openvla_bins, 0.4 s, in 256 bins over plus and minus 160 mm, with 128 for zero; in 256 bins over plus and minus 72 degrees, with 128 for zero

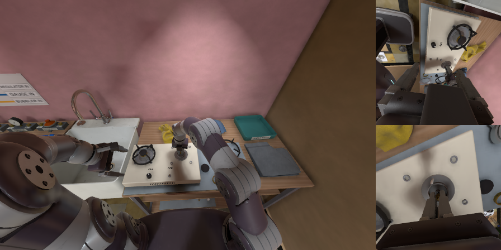R -46 178 830, 0 72 70, 99 8 -9, 11. L -287 162 543, 30 43 85, -8 -88 48, 94. Base. Camera 824, 0 -72 -69

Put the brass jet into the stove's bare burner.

128 132 131 128 128 128 21 128 128 128 128 128 128 255 128 128 128
